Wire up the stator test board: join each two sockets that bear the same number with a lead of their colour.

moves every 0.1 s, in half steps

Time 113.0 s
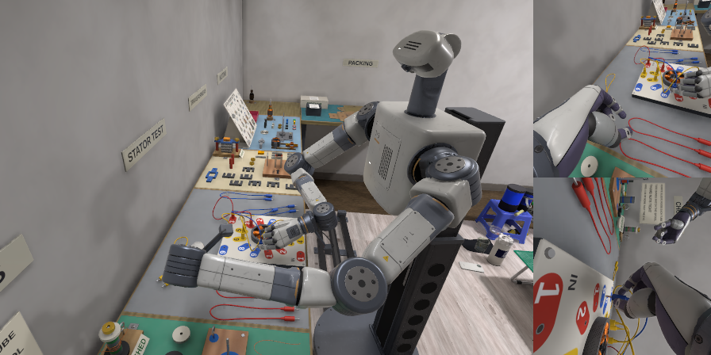C529 R505671445428557538444482419000t517541624i515564625m507545563r490543556l478542551e539641528 L474648393541587529558500419008t515470625i515437625m506457574r490460566l478461560e546613350

hold
R503500504504500499500
R506500507506500499500
R506504507
R503508504
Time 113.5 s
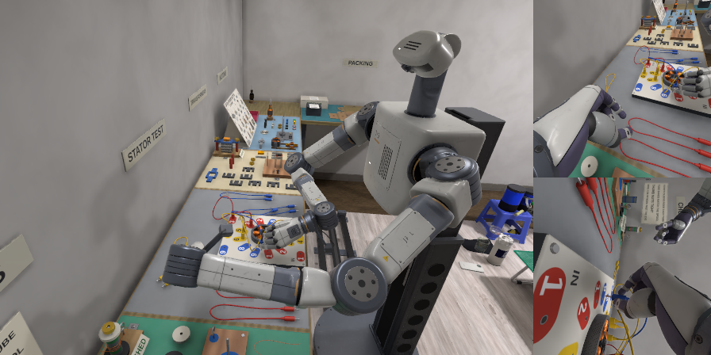C529 R505671446428557539444485419000t517541624i515564625m507545563r490543557l478542551e539641528 L474648393541587529558500419008t515470625i515437625m506457574r490460566l478461560e546613350

R500510502502500498500
R498508500
R493504504
R485502507
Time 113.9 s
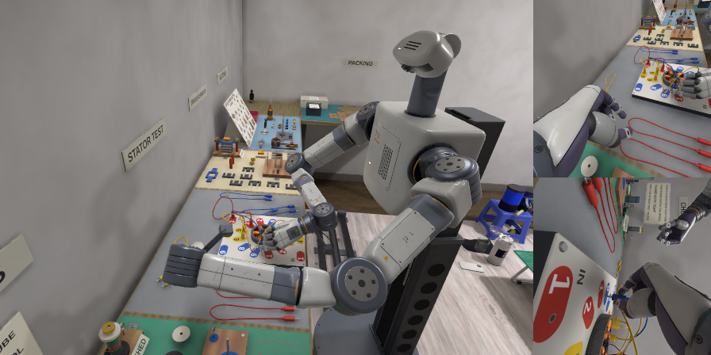C529 R505672446428557540443486419000t517541624i515564625m507545563r490543557l478542551e540641528 L474648393541587529558500419008t515470625i515437625m506457574r490460566l478461560e546613350

R478500511
R476500511
R483500508
hold
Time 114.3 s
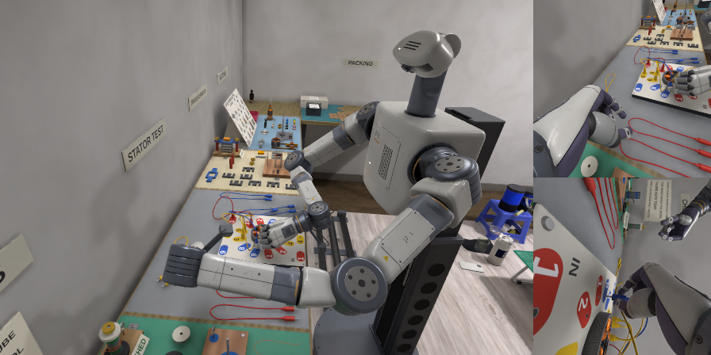C529 R501672448428557540443486419000t517541624i515564625m507545563r490543557l478542551e539640531 L473648393541587529558500419008t515470625i515437625m506457574r490460566l478461560e546613350

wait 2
R500498498
hold
R498500498
R498504500
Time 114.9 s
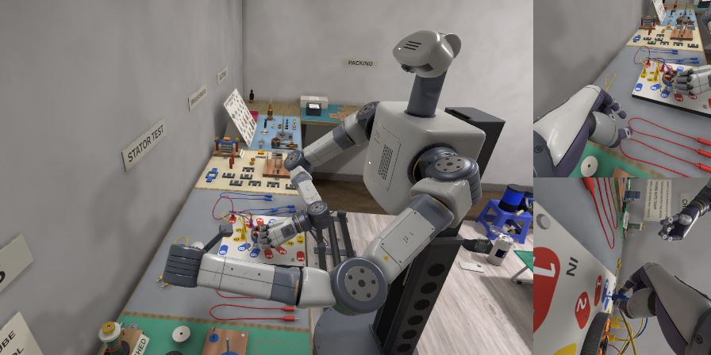C529 R501672448428557540443486419000t517541624i515564625m507545563r490543557l478542551e539640530 L474648393541587529558500419008t515470625i515437625m506457574r490460566l478461560e546613350

R500508500e498498500
R502510500e498498500
R500506500
hold
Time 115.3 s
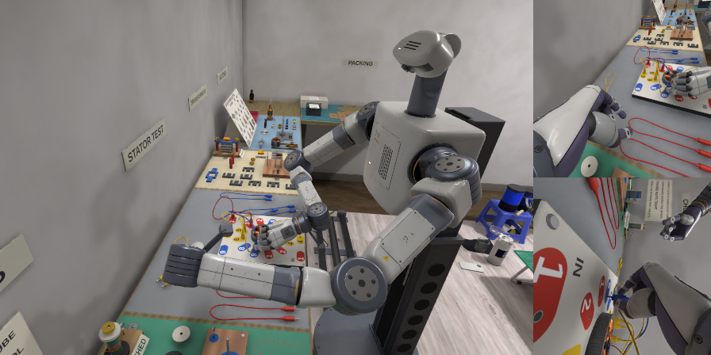C529 R501674448428557540443486419000t517541624i515564625m507545563r490543557l478542551e539639530 L474648393541587529558500419008t515470625i515437625m506457574r490460566l478461560e546613350

hold
R500502500498500502500
R500504502496500503500
hold
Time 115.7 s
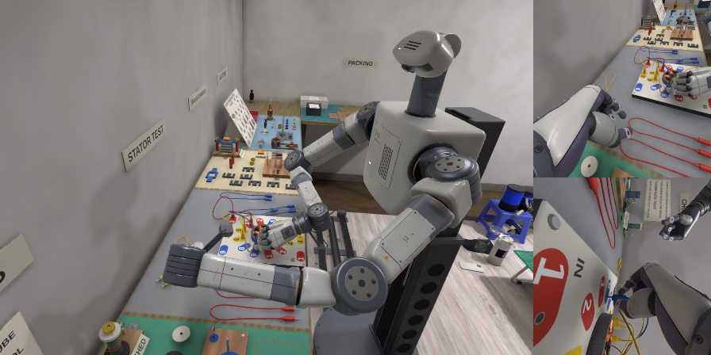C529 R501674448428557539444484419000t516541624i515564625m507545563r490543557l478542551e539640531 L474648393541587529558500419008t515470625i515437625m506457574r490460566l478461560e546613350

R500506502498500500500
R500506500t501509497i502490497
R500508502t501508497
R500508502t501510497i501489497r499500499
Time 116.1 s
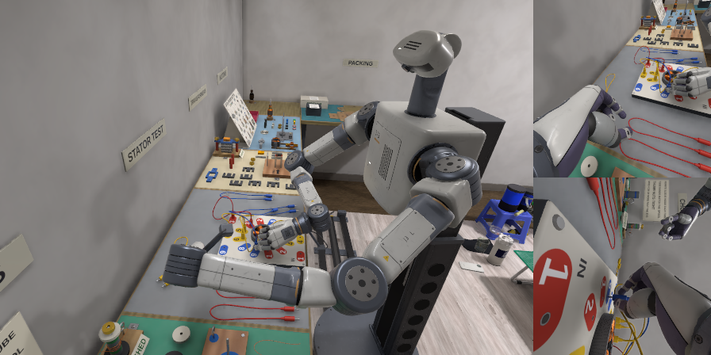C529 R501674448427557539444483419000t516541624i515564625m507545563r490543557l478542551e539640531 L474648393541587529558500419008t515470625i515437625m506457574r490460566l478461560e546613350

R498510502t502512496i502488496
R498510502500500498500t502514495i502486496
R498510502t503515494i502484495
Rt503517493i503483494
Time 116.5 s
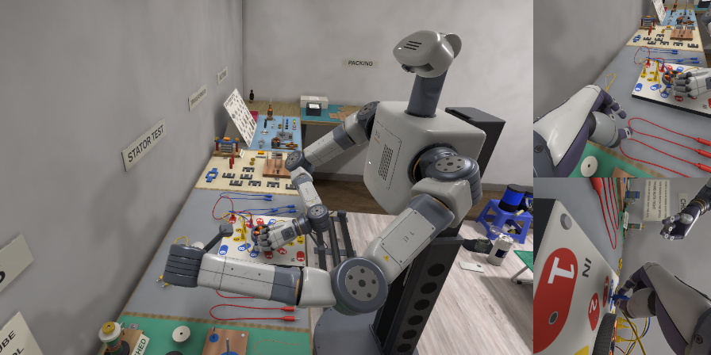C529 R501675448428557538444483419000t515542624i515563625m507545563r489543556l478542551e540640531 L474648393541587529558500419008t515470625i515437625m506457574r490460566l478461560e546613350

Rl500500499
Rt503516494
hold
hold
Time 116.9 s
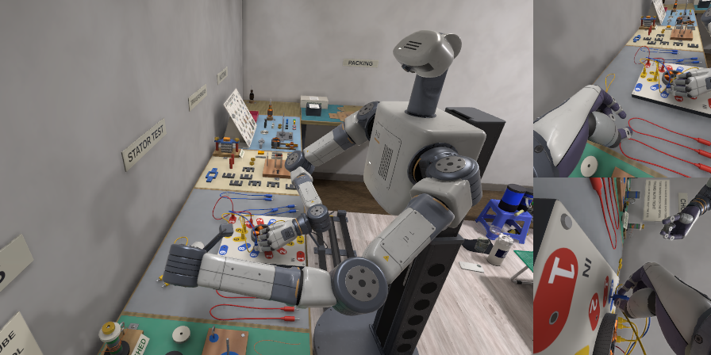C529 R501675448428557538444483419000t515542624i515563625m507545563r489543556l478542551e540640531 L474648393541587529558500419008t515470625i515437625m506457574r490460566l478461560e546613350

R500502500t502508497i501491498
R498500500t500500499i500500501
R496496499506500491500t500498500i500502500
R491492496511500483500t500498500i500502500
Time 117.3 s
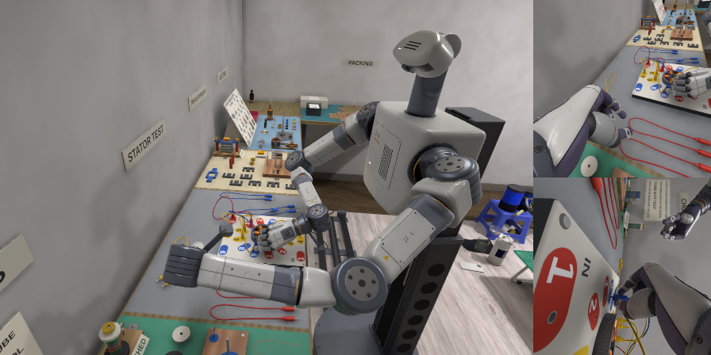C529 R501675448429558539443485419000t515541624i515565626m507545563r489543556l478542551e539640531 L474648393541587529558500419008t515470625i515437625m506457574r490460566l478461560e546613350

R489488494513498477500i500501499
R489486494514498479500
R491490498509498486500i500497500
R498496498503500493500i501495500
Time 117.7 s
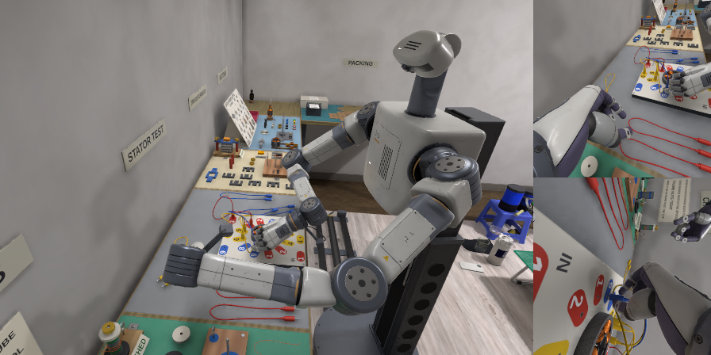C529 R499674447436563543443499418002t516538625i515566625m507545563r489543556l478542551e536637529 L474648393541587529558500419008t515470625i515437625m506457574r490460566l478461560e546613350

Rt499502499
hold
Rt499503499i500497500
R498498498497500496500t500512496i501489497m500499510r501498509l501498508
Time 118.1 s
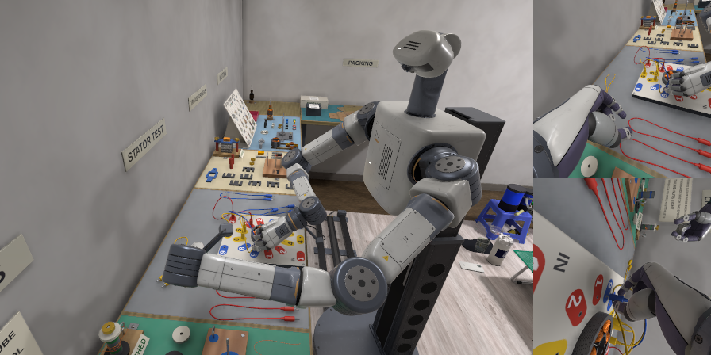C529 R499673447437564544443500418001t516537624i516563626m507545563r489543556l478542551e536637529 L473648393541587529558500419008t515470625i515437625m506457574r490460566l478461560e546613350

R496496499491500488500t501519493i502482494m500499507r500498506l501498505
R498500500491500486500t501519492m500500502r500500502l501500502
R501508506494500489500t501522491i503482492m500500497r500500497l501501498e500496510
R506520507499500494500t502525489i504478491r500500497l501501498e502500508
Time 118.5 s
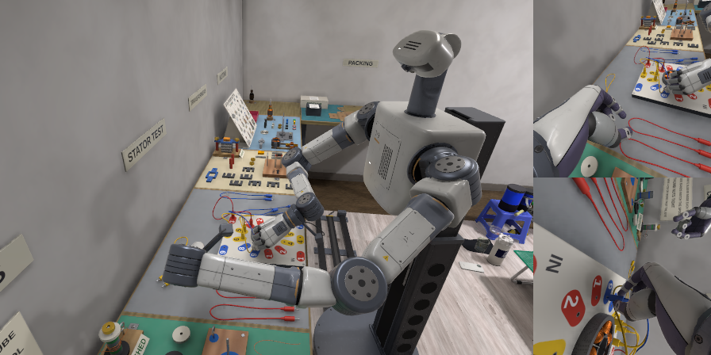C529 R499674447442571540443500418000t515539624i515561625m507544568r490541560l479541554e536637531 L474648393541587529558500419008t515470625i515437625m506457574r490460566l478461560e546613350

R506528507501502496500t502520492i503481493m500500497r500501497l500501498
R503532505501502496500t504523490i504477490m500500497r500501497l500500498
R501530506t506526488i505473488l500500498
R499520506t510529486i506469485m500501498r500501498l500501498
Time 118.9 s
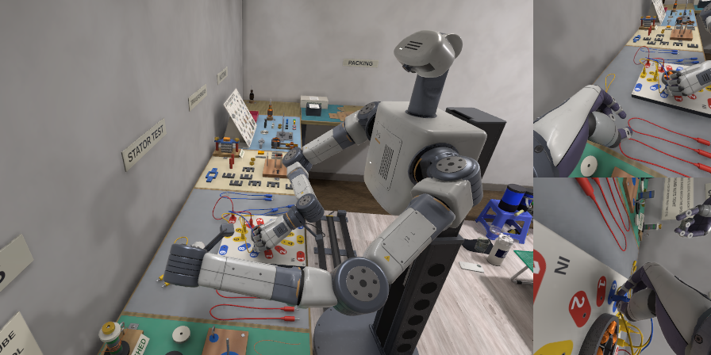C529 R500675447443571540442500418000t510540623i515561625m507544564r490542557l479541552e537637531 L474648393540587529558500419008t515470625i515437625m506457574r490460566l478461560e546613350

R499510504502500498500t509533483i507467483l500501499
R496502501502500500500t510536480i508464480
R496496499502500502500
R496498501
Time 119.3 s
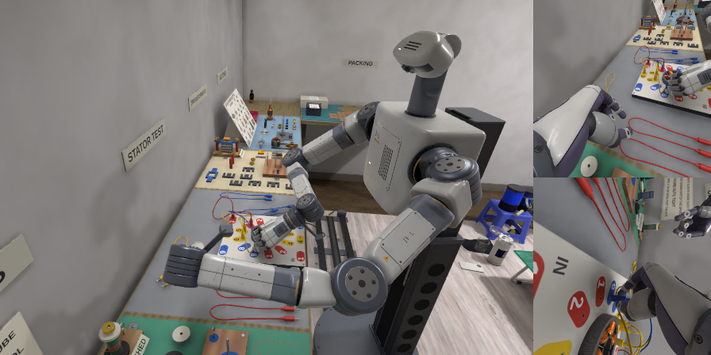C529 R500675447442571540443500418000t511540623i516560625m507545563r490543556l478542551e537637531 L474648393541587529558500419008t515470625i515437625m506457574r490460566l478461560e546614350

R499508504502500500500t508537479
R499510504502500498500t503521492i503481493
R498502500502500500500t500499500i500499500
R498498498t501497500i500502500
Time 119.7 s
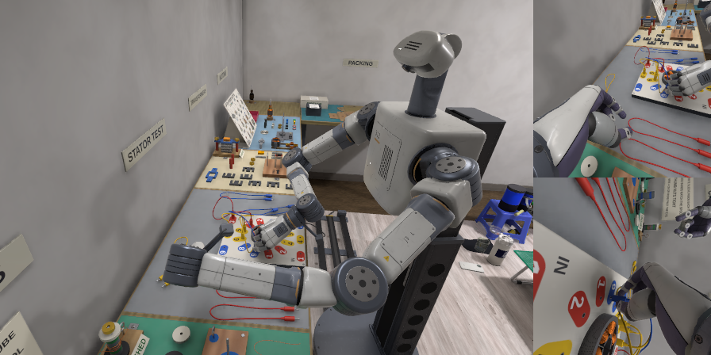C529 R500675447442571540443500418000t511539624i515561625m507545563r490543556l478542551e537637531 L474648393540587529558500419008t515470625i515437625m506457574r490460566l478461560e546613350

Rt501496500i500504500
hold
Ri500502500
Ri500497500
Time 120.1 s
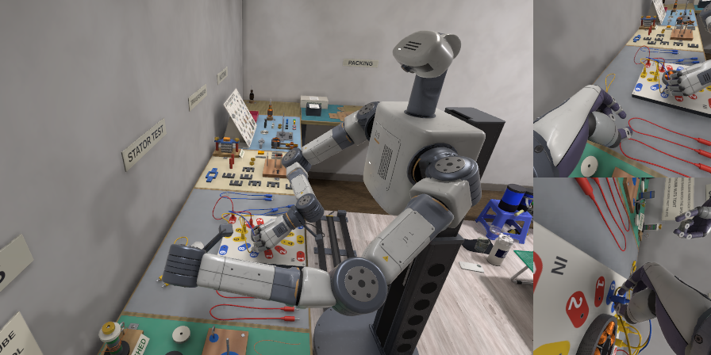C529 R499675447442571541443500418004t512535624i515564625m507545563r490543556l478542551e536637530 L473648393541587529558500419008t515470625i515437625m506457574r490460566l478461560e546613350

R498498500t500499500m500500501
R496484501t502496500i500498500m500500502r500499502l500499501
R496472501t503503500i500496500m499499511r500497510l501497509
R496474501i500496500
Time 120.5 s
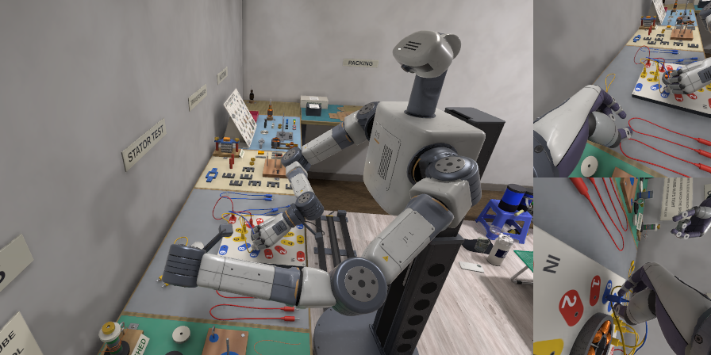C529 R499672447442571541443500418004t513533624i516562625m507544566r490541559l478540553e536636530 L473648393541587529558500419008t515470625i515437625m506457574r490460566l478461560e546613350

Rt502503500i501495500
R500498500t501503500i501495500
Ri500495500
Rt500503501i499500500
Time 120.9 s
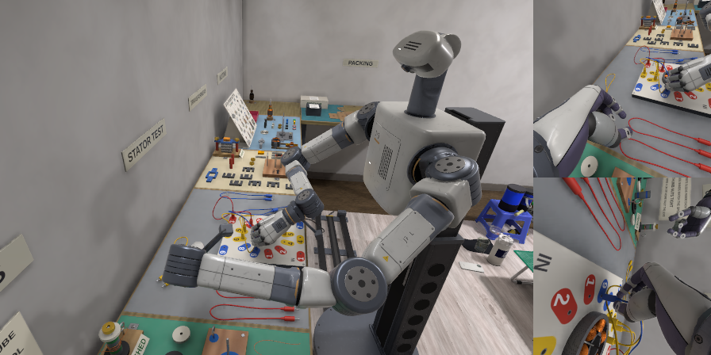C529 R499670447442571541443500418000t515537624i516557626m506544574r490540566l479539560e535636530 L473648393541587529558500419008t515470625i515437625m506457574r490460566l478461560e546613350

Rt501506498i501492497
R500502500t502521491i504478490m500500497r500501498l500500498
Rt505533482i508465480r500500497
Rt504529486i506469484m500500497l501500497
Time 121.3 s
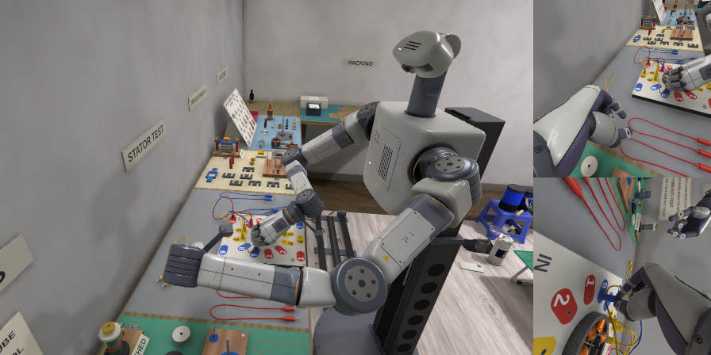C529 R499670447442571541443500418000t515539624i517555625m506544573r490540565l479539559e535636530 L474648393541587529558500419008t515470625i515437625m506457574r490460566l478461560e546613350

R500504502t504529485i506469483m500500497r500500497l501501497
R503510505500500498500t504528486i506471484m500500497r500500497
R506520509t504530485i506470483m500500497r500500497l500500498e504500507
R506530509501500496500t505533482i507466480m500500497r500500497l500500498
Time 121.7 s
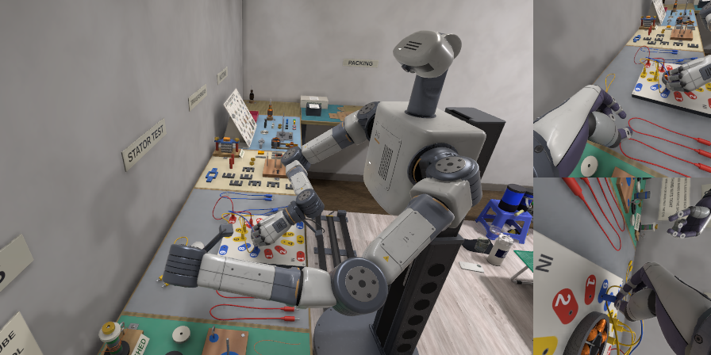C529 R499671447442571540443500418000t514540623i516554625m506544568r490540561l479540555e536636531 L474648393541587529558500419008t515470625i515437625m506457574r490460566l478461560e546613350

R506538509501500494500t506536480i508463477m500500497l500500498
R502534510m500500497r500501497l500501498
R501534512503502493500m500500497l500501498
R498524511503502495500t507534481i508464478
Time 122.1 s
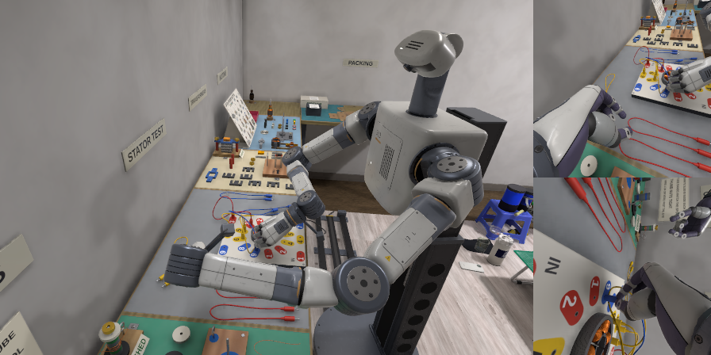C529 R500672447442572539443499418000t514542623i516554625m506544565r490541558l479540553e536636531 L474647393540587529558500419008t515470625i515437625m506457574r490460566l478461560e546613350

R495514507504502497500t505528485i507468482m500501498r499501499l500501499
R493504504504500499500t503521490i506472486m500501499r499502499
R490500502504500501500
R493506506502500500500t502518492i505476489m500500501r500501501l500500501
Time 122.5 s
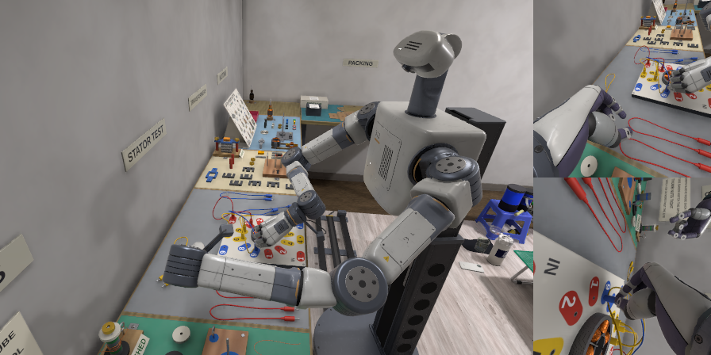C529 R500672447442571540443500418000t516544622i517552625m506545563r490542557l478541552e536636530 L474648393541587529558500418008t515470625i515437625m506457574r490460566l478461560e546613350

R496514509t502516493i504480490m500500502
R495510507t501510496i503487494r500500502
R493502504t500497500i500500498m500499506r500500504l501498505
R493500504502500500500t500488502i499509500m500497506r500498506l500499503
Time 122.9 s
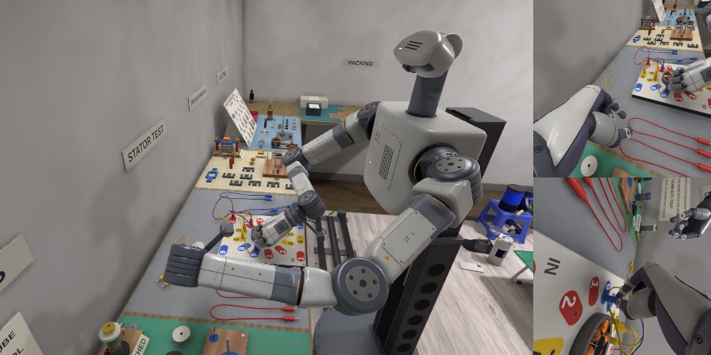C529 R500671447442571540443500418000t516543623i518553625m506545566r490542559l478541554e536636530 L474648393540587529558500419008t515470625i515437625m506457574r490460566l478461560e546613350

Rt498487502i498510501m500499508r500499504l501498506
R496502503t498487502i498511501m500499504
Rr500500502
Rt500498500i499501500m500501501r500500502
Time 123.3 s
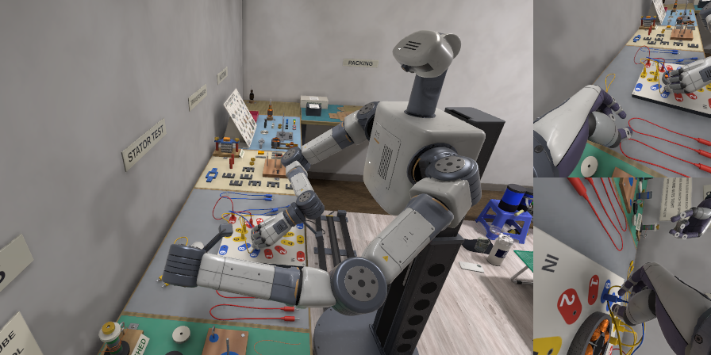C529 R499672447442571541443500418008t515530624i515564625m506543573r490541563l479539559e536636530 L473648393541587529558500419008t515470625i515437625m506457574r490460566l478461560e546613350

Rm500501501
Rt500501500i500499500r500499501
Rr500499501
R500500498
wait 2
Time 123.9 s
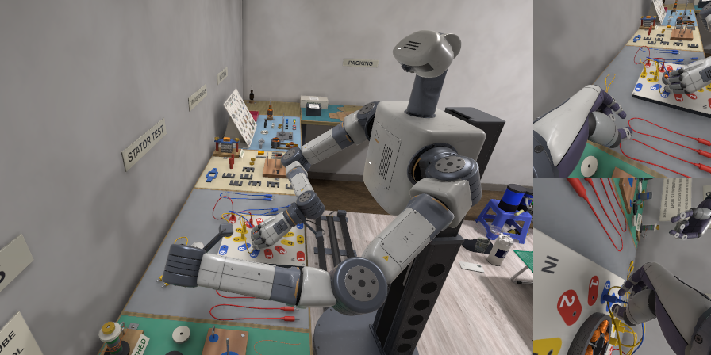C529 R499672447442571541443500418008t515530624i515563625m506544574r490540566l479539560e536636530 L474648393541587529558500419008t515470625i515437625m506457574r490460566l478461560e546613350

hold
R512488491
R525472484500498498500
R531442481500490490500e479480488
R525418491501482477500e468458503
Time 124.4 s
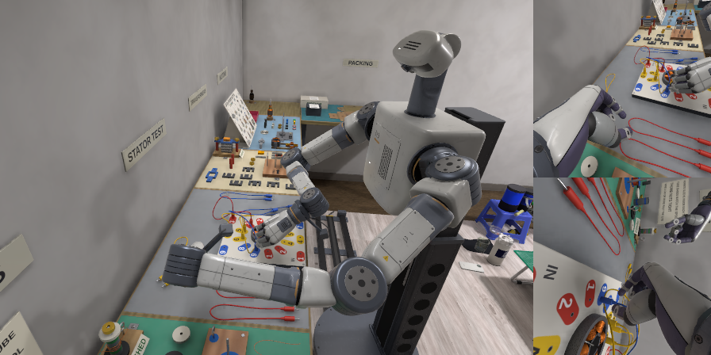C529 R503667444443572539445502417008t515530624i515563625m506544574r490540566l479539560e534635528 L474648393541587529558500419008t515470625i515437625m506457574r490460566l478461560e546613350

R514396516502470463500
R506396546505462454500
R504418585504458450500
R504450614503458448500
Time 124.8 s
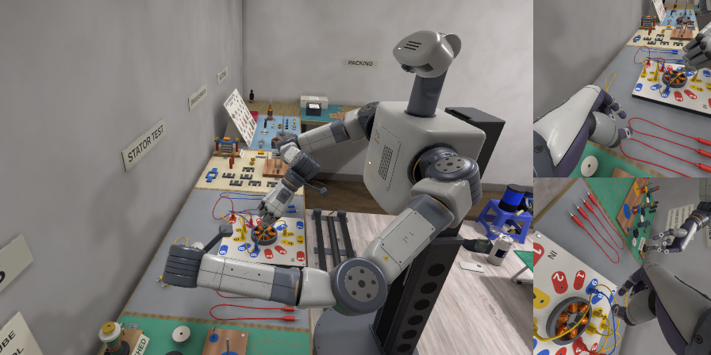C529 R506648451456585529468516406008t515530624i515563625m506544574r490540566l479539560e529622540 L473648393541587529558500419008t515470625i515437625m506457574r490460566l478461560e546613350

R507478629503458446500
R506490634503458446500
R506496634501458447500
R503500632501458447500
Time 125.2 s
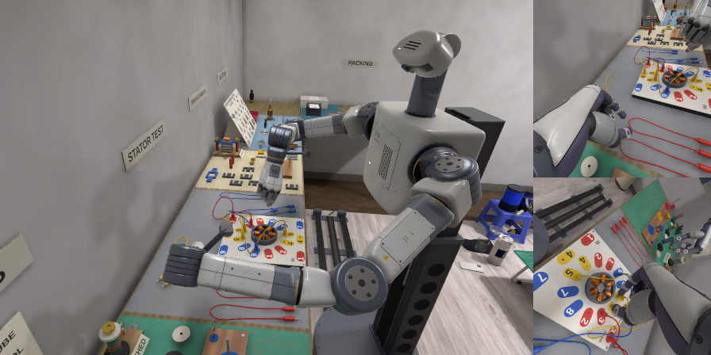C529 R508646476481596522503523403008t515530624i515563625m506544574r490540566l479539560e539612564 L474648393541587529558500419008t515470625i515437625m506457574r490460566l478461560e546613350

R504506634503458446500
R505520630503458446500
R506548615503458446500
R506578595503458448500
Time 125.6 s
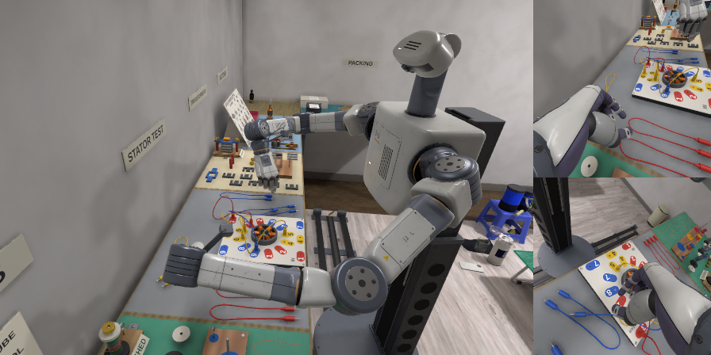C529 R511649501508597522537517409008t515530624i515563625m506544574r490540566l479539560e546609572 L474648393540587529558500419008t515470625i515437625m506457574r490460566l478461560e546613350

R504606567505458448500
R503620544506460450500
R503610524504468462500
R505590515503478477500e477526458
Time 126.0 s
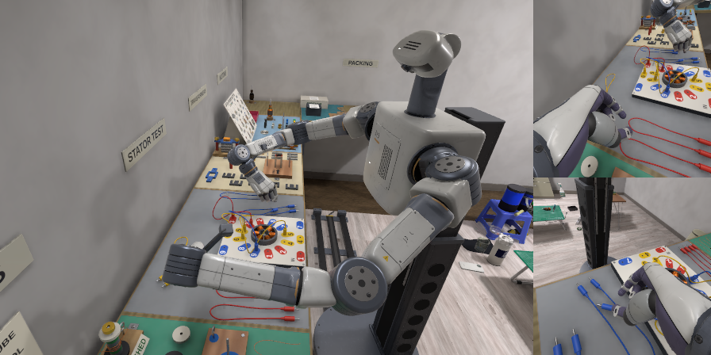C529 R512667510531591528561504421008t515530624i515563625m506544574r490540566l479539560e541618563 L473648393541587529558500419008t515470625i515437625m506457574r490460566l478461560e546613350

R504550509502490489500
R503522505
hold
hold
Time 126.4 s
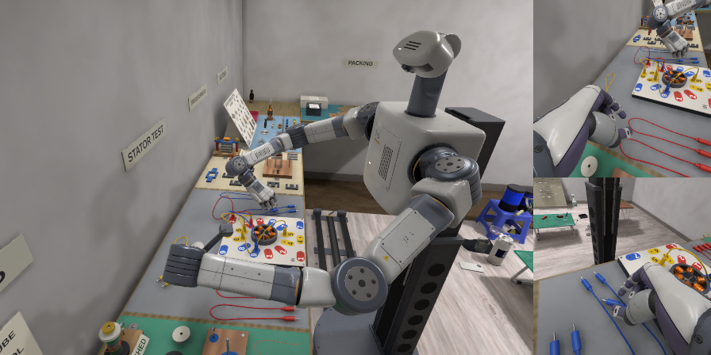C529 R513676512535588531566500425008t515530624i515563625m506544574r490540566l479539560e540619560 L474648393541587529558500419008t515470625i515437625m506457574r490460566l478461560e546613350

hold
R502510502505510495500
R507522505508520490500
R509530506508522490500
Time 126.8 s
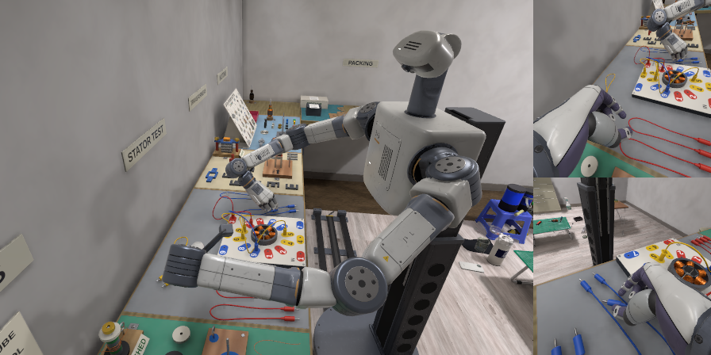C529 R514679512541586531560500420008t515530624i515563625m506544574r490540566l479539560e540620560 L474648393541587529558500419008t515470625i515437625m506457574r490460566l478461560e546613350

R508530507507518492500
R505526505
R505522503t500505500i500495500
R502516502
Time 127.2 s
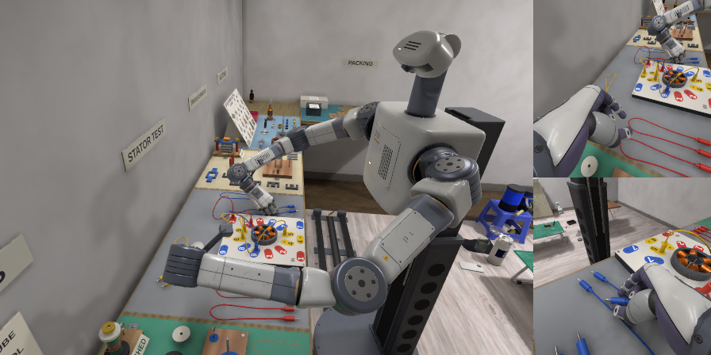C529 R515683513545584530555500417007t515531624i515563625m506544574r490540566l479539560e541622560 L474648393541587529558500419008t515470625i515437625m506457574r490460566l478461560e546613350

R502510500t500505500
Rt500505500i501495500
R502506500t499504499i501496499
Rt500511496i502490496m500500498r500500498l500501498
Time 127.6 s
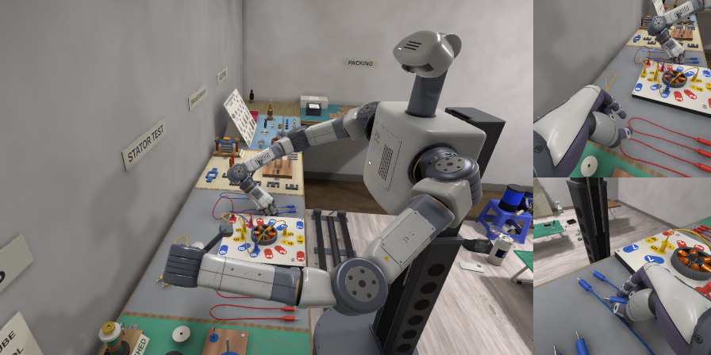C529 R515684513545584530555501417002t517534625i516558626m506544574r490540566l479539560e541622559 L474648393541587529558500419008t515470625i515437625m506457574r490460566l478461560e546613350

Rt500517494i502485494m500500497r500500497l501500497
Rt500518493i502484493
R502496500500502500500i503485494m500500497r500500497l501500497
R502478498498502502500m500500497r500500497
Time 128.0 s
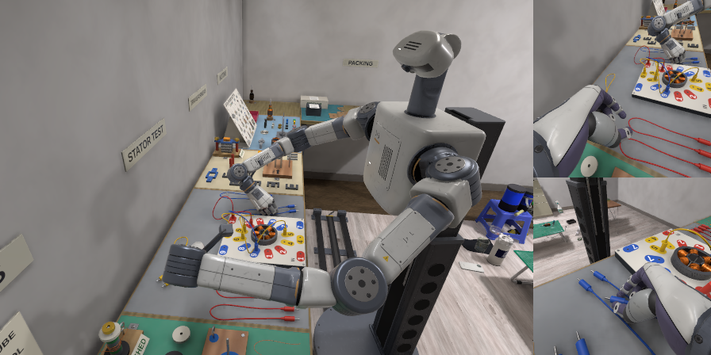C529 R515684513545584530555501416001t517535624i516557625m506544571r490540563l479539556e541622559 L474648393541587529558500419008t515470625i515437625m506457574r490460566l478461560e546613350

R499452496500508510500t500514495i502487495m500500497l500500498
R497428495500518520500t500509497i501492497m500500497r500500497l500500498
R498406492501528533500t500507498i500494498m500500497l500501498
R498386490501534543500m500500497r500501498l500501498e545434576
